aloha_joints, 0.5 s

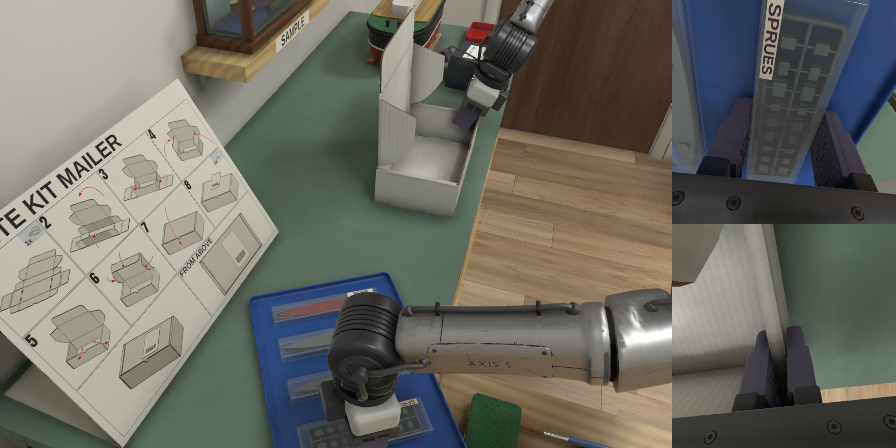R joints 113 -3 -126 97 88 -48 85, 506 86 858, 33 9 -94, 26 -96 0, 9. L joints 88 94 -103 72 95 -75 -153, 324 760 819, 0 0 -100, -76 65 0, 48. Torso joints 381. Base. Camera 158 1059 1451, 42 -62 -66, -82 -57 0
[1.528, 1.640, -1.798, 1.262, 1.654, -1.313, -2.669, 0.51, 1.969, -0.047, -2.204, 1.688, 1.538, -0.846, 1.479, 0.10, 0.381, 0.000, 0.000, 0.000]

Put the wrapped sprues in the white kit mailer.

[1.611, 1.683, -1.616, 1.371, 1.563, -1.564, -2.546, 0.49, 1.977, -0.043, -2.200, 1.691, 1.548, -0.853, 1.471, 0.07, 0.376, 0.000, 0.000, 0.000]
